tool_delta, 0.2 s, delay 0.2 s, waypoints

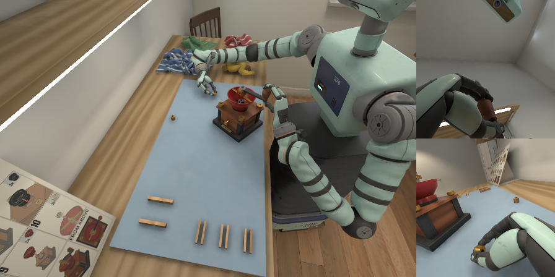R 23 558 763, 68 48 -56, -63 0 -77, 5, tips 14 26 104, 14 51 106, 5 38 52. L 188 392 527, -39 8 92, 7 100 -6, 35, tips 13 -13 104, 20 -58 105, 5 -63 106. Camera 594, 0 76 66, 100 0 0

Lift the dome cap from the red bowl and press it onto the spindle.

R493500504500500500495t500509498i500490497m500500500 L500500499500500501485t501487498i500505499m501506499
